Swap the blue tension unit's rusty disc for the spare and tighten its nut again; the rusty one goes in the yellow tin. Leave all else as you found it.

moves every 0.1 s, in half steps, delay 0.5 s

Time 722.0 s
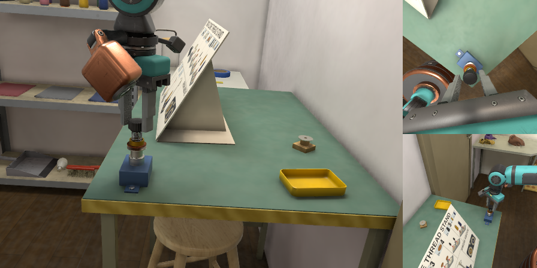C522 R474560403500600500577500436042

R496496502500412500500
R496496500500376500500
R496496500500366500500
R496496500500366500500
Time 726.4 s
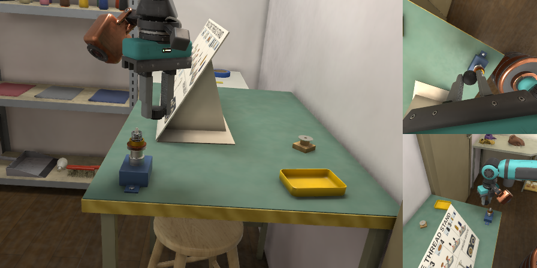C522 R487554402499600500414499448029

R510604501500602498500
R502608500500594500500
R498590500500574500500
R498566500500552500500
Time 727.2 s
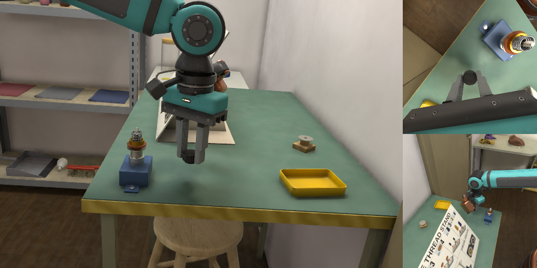C522 R500578401499600500425500566029

hold
hold
hold
hold
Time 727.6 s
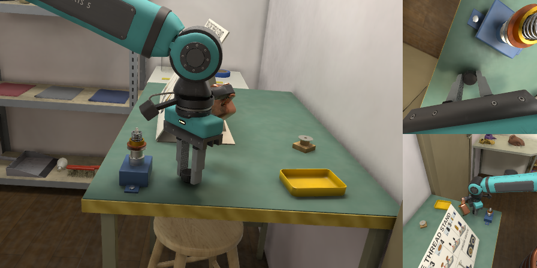C522 R499584401500600500433500575029

hold
R498484500500502496500
R500468500499506494500
R502436500500512486500
R502410500500518482500
R498388500501526474500
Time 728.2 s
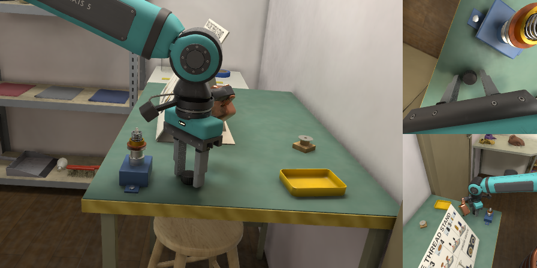C522 R500584401500600500433500575045

R490382501504532466500
R474402503507538456500
R453428503509544451500
R437458503514546447500
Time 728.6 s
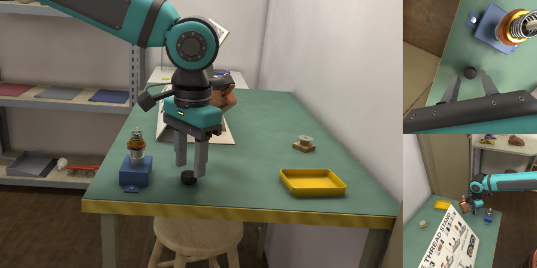C522 R500575401507600500438504579045

R429476504518546446500
R425486504522544444500
R425490504524542446500
R433500503523534454500
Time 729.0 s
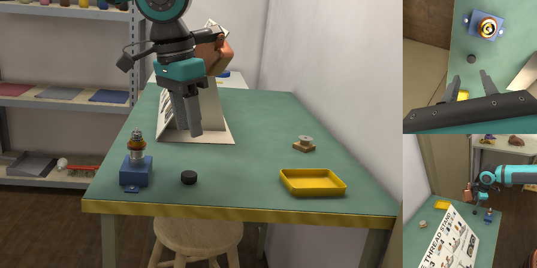C522 R496557402530595499460514591045

R445516502520526462500
R466538500513516475500
R482552500
R494550501502502496500
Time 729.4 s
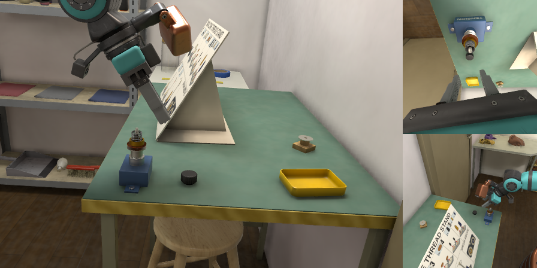C522 R484554402560580497492510599045

R498540502
R498522500
R498508500
hold
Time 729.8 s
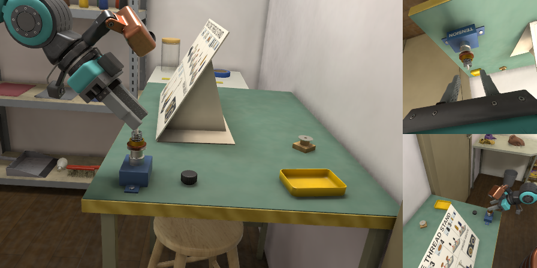C522 R476560402573568496506500600045

hold
hold
hold
hold
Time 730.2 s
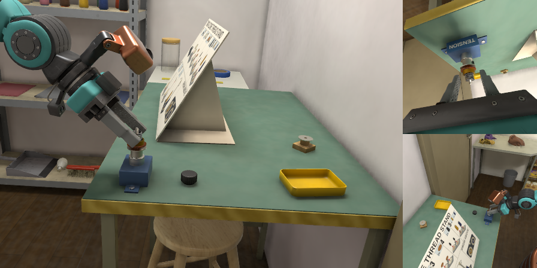C522 R476565403573568496506500600045

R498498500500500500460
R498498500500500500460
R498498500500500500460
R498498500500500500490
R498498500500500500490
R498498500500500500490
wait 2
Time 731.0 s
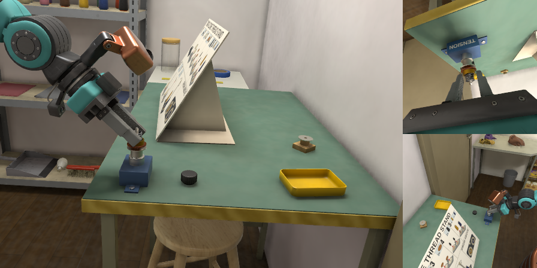C522 R476565403573568496506500600026

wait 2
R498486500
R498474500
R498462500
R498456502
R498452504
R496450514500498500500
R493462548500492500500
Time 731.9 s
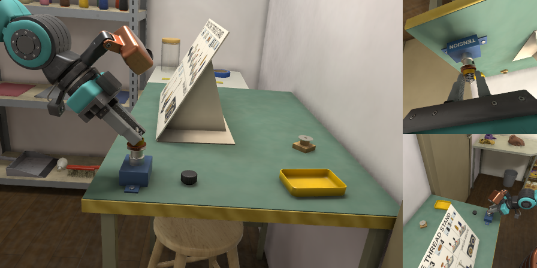C522 R476564402573568496506500600026

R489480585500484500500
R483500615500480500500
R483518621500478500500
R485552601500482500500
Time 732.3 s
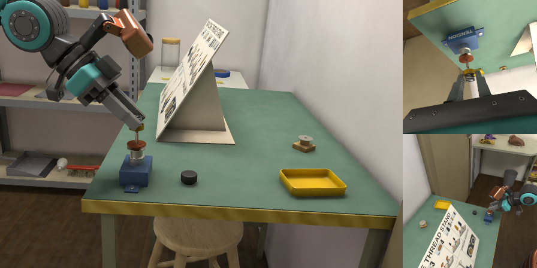C522 R476556403573568496505500600027

R488586571502486500500
R494610538
R496614516502496500500
R498594504
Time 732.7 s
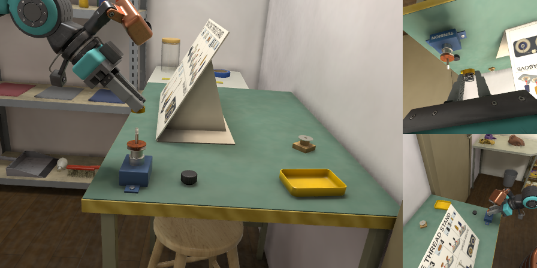C522 R474555421573568503495500600026

R496566500
R496540500
R498524500
hold
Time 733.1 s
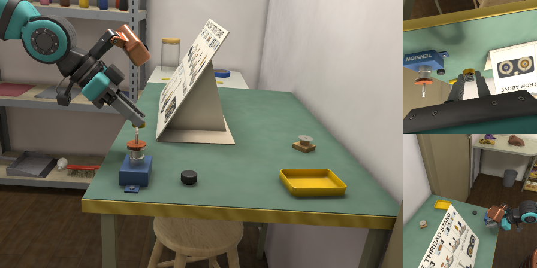C522 R473572430573568508489500599026

R498504500500500500516
R498498500
hold
hold
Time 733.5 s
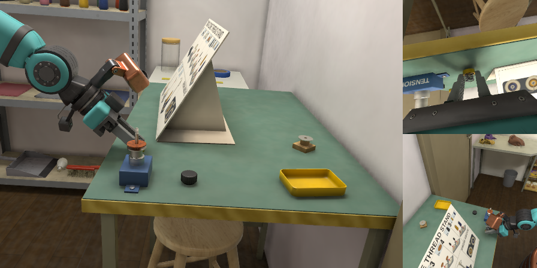C522 R473582430573568509489500599026

hold
hold
R498486500
R498468500
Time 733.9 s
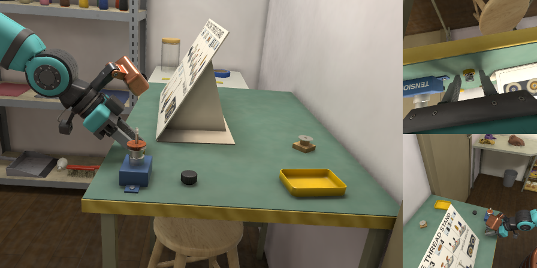C522 R473583430573568509489500599042

R498438500
R498410500
R498386496500500498500
R500380486500502498503
R503400452500508498500
R509428418500516498503
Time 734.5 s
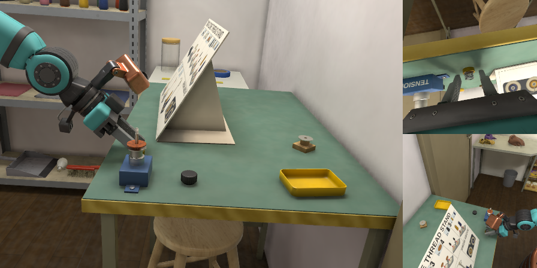C522 R473580430572568509489500599042

R514460389500520498500
R515484383498522498500
R511510399498518498500
R506530426498514498500
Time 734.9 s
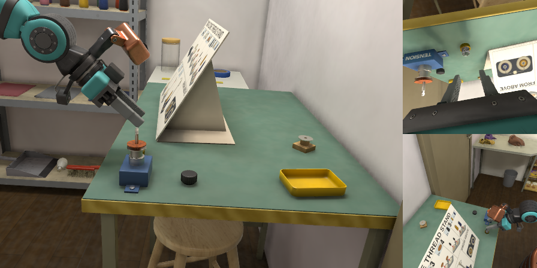C522 R473561429573568508489500599045

R503548458
R500556480
R499552494500502500500
R498540500
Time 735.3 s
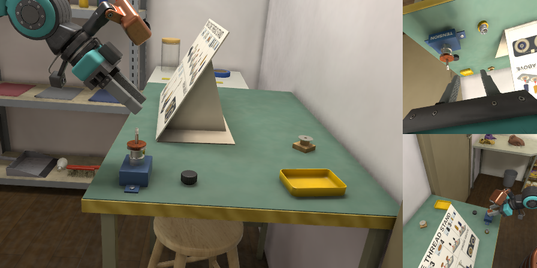C522 R475554410574567500501500600048

R498522502
hold
hold
hold
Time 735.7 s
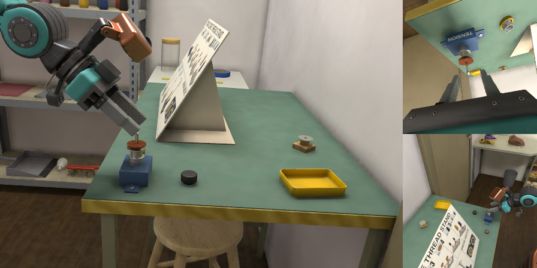C522 R476563403574567496505500600048

R498498500500500500460
R498498500500500500460
R498498500500500500463
hold
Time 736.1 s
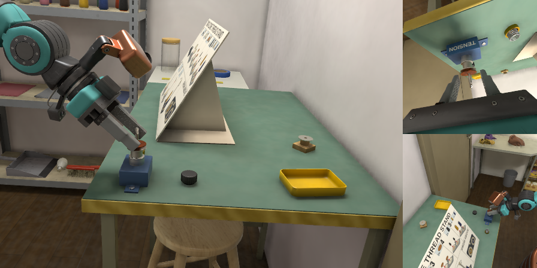C522 R476567403574567496506500600048

hold
hold
R498486500
R498476500
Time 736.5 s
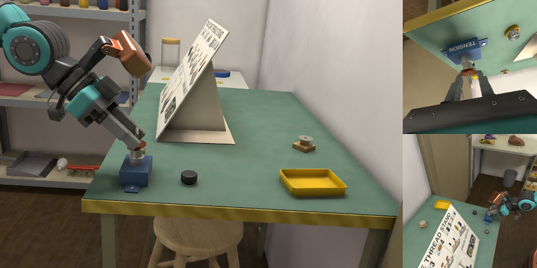C522 R476567403574567496506500600034

R498464500
R498460500
R498456500
R504456500
R522460500500498500500
R548468501
R580486501500496498500
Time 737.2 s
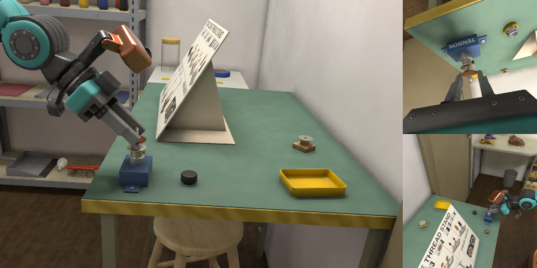C522 R476563403574567496506500600033

R604502501500494498500
R619514501500492498500
R623516501500492498500
R621516501498492498500
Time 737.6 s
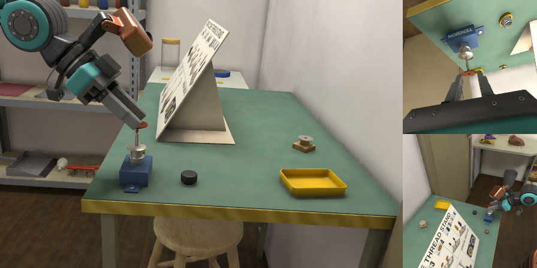C522 R478556403574567496505500600033

R619516501498492498500
R621518501500492498500
R620518503500492498500
R620518503500492498500
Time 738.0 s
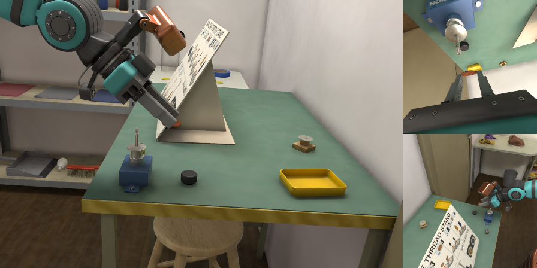C522 R497557403574567499502500600033

R618520503500492498500
R618520503500492496500
R618522503500492496500
R612520502500492498500
